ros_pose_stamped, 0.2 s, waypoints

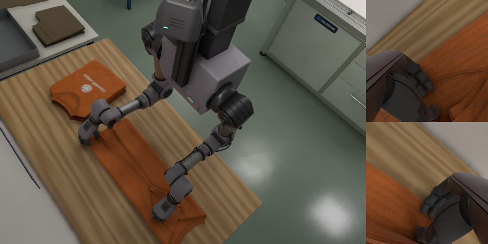R 381 -246 20, -13 0 -99, 99 0 -13, 24, tips 15 27 125, 22 66 125, 5 67 125, -13 67 122, -32 68 109. L 325 248 22, -14 0 -99, -99 0 14, 25, tips 15 -27 124, 22 -66 125, 5 -67 125, -13 -67 122, -32 -67 110. Base. Camera 649 446 1362, -45 -31 -84, -75 65 16
right_pose: {position: {x: 0.3815, y: -0.2457, z: 0.0198}, orientation: {x: -0.706, y: -0.706, z: 0.044, w: 0.044}}
right_gripper: {position: 0.0243}
right_thumb: {thumb_x: 0.0149, thumb_y: 0.0272, thumb_z: 0.1245}
right_index: {index_x: 0.0221, index_y: 0.0658, index_z: 0.1253}
right_middle: {middle_x: 0.0050, middle_y: 0.0672, middle_z: 0.1250}
right_ring: {ring_x: -0.0125, ring_y: 0.0669, ring_z: 0.1217}
right_little: {little_x: -0.0325, little_y: 0.0681, little_z: 0.1091}
left_pose: {position: {x: 0.3247, y: 0.2484, z: 0.0217}, orientation: {x: 0.706, y: -0.705, z: -0.050, w: 0.049}}
left_gripper: {position: 0.0248}
left_thumb: {thumb_x: 0.0150, thumb_y: -0.0268, thumb_z: 0.1243}
left_index: {index_x: 0.0222, index_y: -0.0665, index_z: 0.1249}
left_middle: {middle_x: 0.0050, middle_y: -0.0668, middle_z: 0.1249}
left_ring: {ring_x: -0.0126, ring_y: -0.0674, ring_z: 0.1220}
left_little: {little_x: -0.0323, little_y: -0.0674, little_z: 0.1096}
base: {forward: 0.0000, left: 0.0000, turn_left: 0.000}

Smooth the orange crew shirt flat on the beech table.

right_pose: {position: {x: 0.3769, y: -0.2451, z: 0.0177}, orientation: {x: -0.706, y: -0.706, z: 0.035, w: 0.036}}
right_gripper: {position: 0.0515}
right_thumb: {thumb_x: 0.0149, thumb_y: 0.0162, thumb_z: 0.1245}
right_index: {index_x: 0.0242, index_y: 0.0865, index_z: 0.1247}
right_middle: {middle_x: 0.0050, middle_y: 0.0868, middle_z: 0.1245}
right_ring: {ring_x: -0.0135, ring_y: 0.0779, ring_z: 0.1217}
right_little: {little_x: -0.0345, little_y: 0.0781, little_z: 0.1091}
left_pose: {position: {x: 0.3207, y: 0.2482, z: 0.0206}, orientation: {x: 0.707, y: -0.705, z: -0.042, w: 0.041}}
left_gripper: {position: 0.0521}
left_thumb: {thumb_x: 0.0150, thumb_y: -0.0158, thumb_z: 0.1243}
left_index: {index_x: 0.0242, index_y: -0.0870, index_z: 0.1238}
left_middle: {middle_x: 0.0050, middle_y: -0.0863, middle_z: 0.1243}
left_ring: {ring_x: -0.0136, ring_y: -0.0783, ring_z: 0.1220}
left_little: {little_x: -0.0343, little_y: -0.0785, little_z: 0.1096}
base: {forward: -0.0005, left: 0.0000, turn_left: 0.000}
